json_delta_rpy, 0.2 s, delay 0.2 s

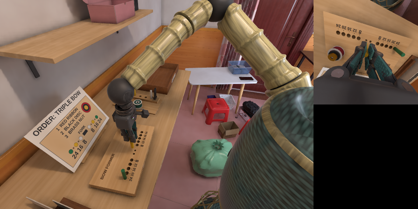R 521 239 129, 0 -1 -100, -58 81 -1, 8. Base. Camera 125 431 646, 59 -51 -63, -66 -75 -2

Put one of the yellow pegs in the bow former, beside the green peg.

{"arm": {"position": {"x": -19.5, "y": 20.8, "z": -4.6}, "rotation": {"roll": -0.3, "pitch": -0.1, "yaw": 0.4}, "grip": 0.00}}
